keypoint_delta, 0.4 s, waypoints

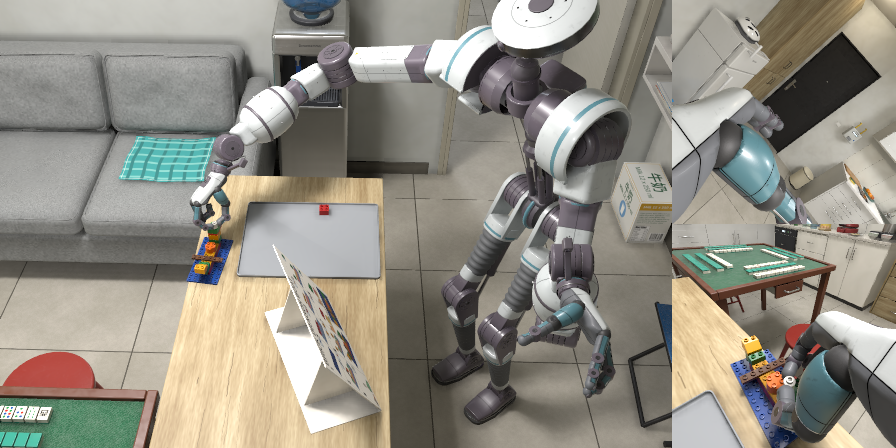R -368 1522 1604, 21 89 -40, -85 -4 -53, 2, tips 24 41 132, 28 72 135, 9 55 79. L 416 1092 795, -71 16 -69, -70 0 71, 119, tips 21 14 152, 30 -130 154, 6 -130 154. Base. Camera 1616, 0 68 73, 100 0 0

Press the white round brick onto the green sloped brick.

R499505499497500498505500503t501508498i501492496m500500500 L500500500t500500500i500500500m500500500 B500500500
